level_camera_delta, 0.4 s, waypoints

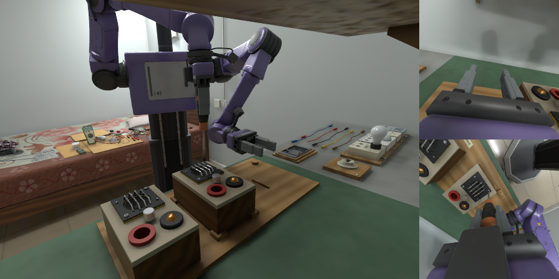R -23 109 594, 1 100 0, -25 1 97, 30. L 161 235 597, 63 6 -77, -77 0 -63, 54. Camera 1184, -1 32 95, 100 4 0

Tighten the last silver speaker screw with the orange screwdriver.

R500494500501488501471 L500500500
